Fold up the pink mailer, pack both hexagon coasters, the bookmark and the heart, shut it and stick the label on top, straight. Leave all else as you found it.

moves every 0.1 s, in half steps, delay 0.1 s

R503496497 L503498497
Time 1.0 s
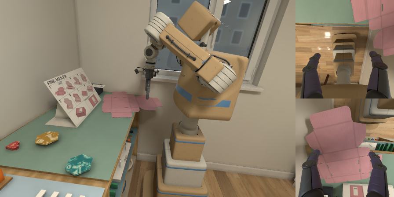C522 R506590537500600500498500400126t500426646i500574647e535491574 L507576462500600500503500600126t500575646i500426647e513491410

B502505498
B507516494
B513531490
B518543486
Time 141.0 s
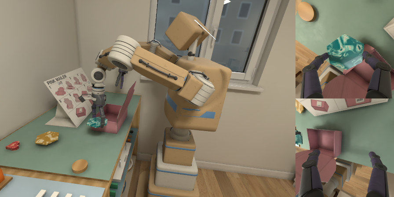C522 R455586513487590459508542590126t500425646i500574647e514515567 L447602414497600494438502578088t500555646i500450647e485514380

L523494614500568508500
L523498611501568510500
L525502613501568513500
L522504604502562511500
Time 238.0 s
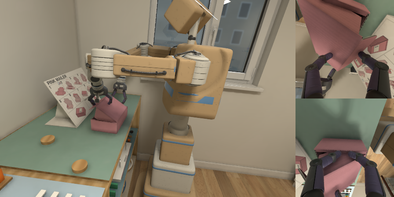C522 R459608485496597476599501487016t500483643i500516644e495521541 L441595452497586551402507482067t500544646i500460647e471522370

hold
L505498506500498497500t500498500
L511500515499494490500
L516504521499488484500
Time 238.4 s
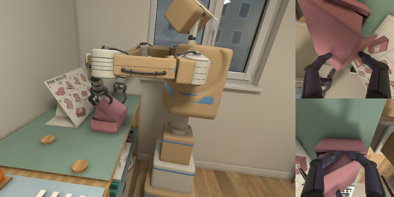C522 R459608485496597476599501487016t500483643i500516644e495521541 L441595453498586551402508481070t500544646i500458647e471522371

L516510521498482483500
L515514516498478483500
L515520513499474482500
R507504499 L517524506501480486500t500497500
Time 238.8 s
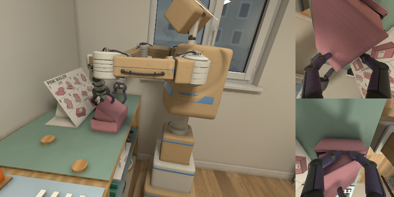C522 R459608485496597476599501487016t500483643i500516644e495521541 L444597456501587550406518471070t500544646i500458647e471524375

R507490502 L518524499502492496500
R508482512 L517518495501502501500
R507476529499500499500
R508468550490500501500t500499501i500502501 L509502498t500497500
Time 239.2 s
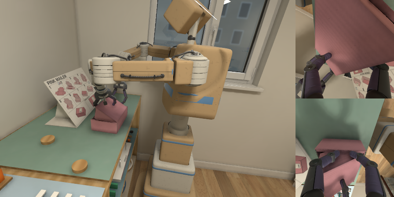C522 R460607487497597476599500487025t500478646i500520646e495520542 L446601457502586551410523464071t500544646i500457647e471528375

R504458564479500503500
R502468547481500503500t500499500
L506500497t500496500
L504500496
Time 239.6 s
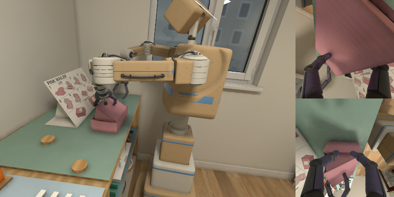C522 R460600497495594466599501487028t500477646i500522647e502518555 L447601458501586550410523464071t500544646i500457647e471528374

hold
hold
Li500501500
L504496499
hold
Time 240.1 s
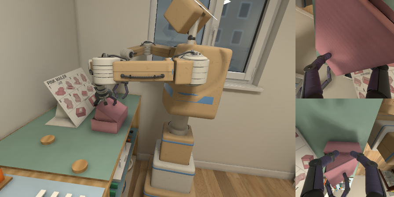C522 R460600497495594466599500487028t500477646i500522647e502518555 L447601457502586551410523464070t500543646i500456647e471528374

Li500502500
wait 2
R503492506496500501500 L504502496
R504488510493500501500 L506504495
R502490509 Li500502500
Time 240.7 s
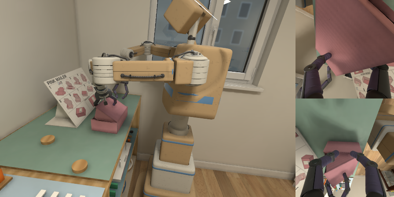C522 R460600497495594465599500487028t500477646i500522647e503518556 L447601457502586551409523464070t500543646i500457647e471528374

L504502496
Lt500498500
hold
hold
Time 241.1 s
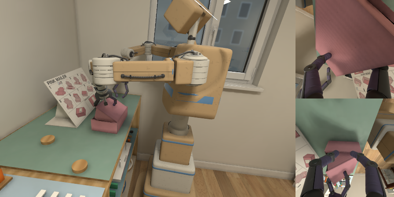C522 R460599498495593463599500487028t500477646i500522647e504518558 L447602457502586551409523464069t500543646i500457646e471528374

Li500502500
L497506497
L489512499
L485518498498508504500
L487520495499522511500i500505501
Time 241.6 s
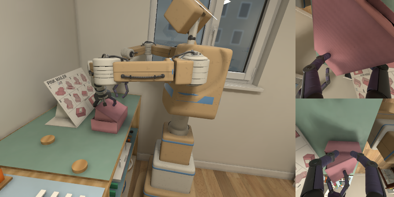C522 R460599498495593463599500487028t500477646i500522647e504518558 L445603457503586551409523465073t500543646i500454646e471528375

R503498500 L492520488499530520500t500496500
L496518484500534524500t500493500i500513500
L498514483499528520500
Lt500492499i500515499
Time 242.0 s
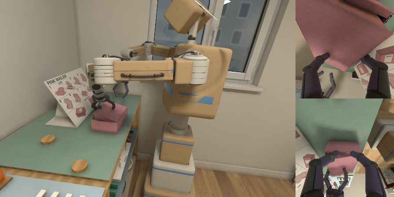C522 R460599498495593463599500487028t500477646i500522647e504518558 L444606456503586551402513485073t500542646i500453646e471529376

L500506492t500492499i500515499
Lt500491499i500516499
Lt500490499i500518499
L496504490495506507500t500491499i500517499
L488506487488514514500t500492499i500514500
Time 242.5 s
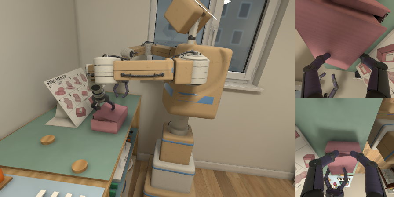C522 R460599498495593463599500487028t500477646i500522647e504518558 L444607456504586551401511488071t500542646i500454646e471529376

L476502489485516516500t500495499i500511500
L465496494488512514500t500498499i500505500
L457492501494506508500t500507500i500496500
L456492502i500494501
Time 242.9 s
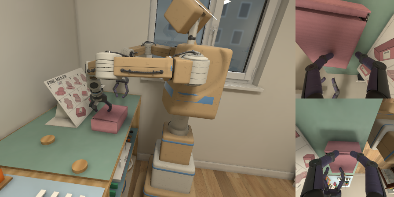C522 R460599498495593463599500487028t500477646i500522647e504518558 L439607454502590544400504497058t500536645i500462646e471526382

L467494503i500494501
L487496501500500503500
Li500499500
Li500501499
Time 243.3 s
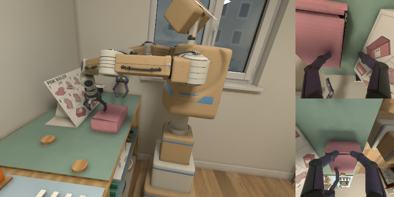C522 R460599498495593463599500487028t500477646i500522647e504518558 L432607455502590543400503498070t500543646i500456647e472525389

L503498497500500500500
L500502497
L499506499
L499512499
